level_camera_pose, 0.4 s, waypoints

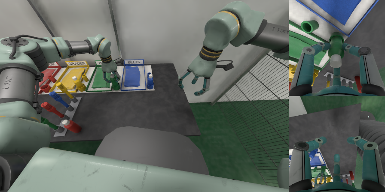R 215 325 306, 0 100 0, -59 0 -80, 62, tips 0 -39 146, 33 20 146, -34 19 146. L -217 466 507, 0 100 1, 91 0 -41, 36, tips 0 24 147, 23 -14 146, -23 -14 147. Base. Head 8 52. Camera 1384, 0 79 61, 100 0 0
R554581327500600500441500420062t500500500i500500500m500500500 L446617377500600501591500459036t500500500i500500500m500500500 B500500500 E500500

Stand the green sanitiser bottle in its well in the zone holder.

L446620377500600500591500459021t500486494i484508493m518511491
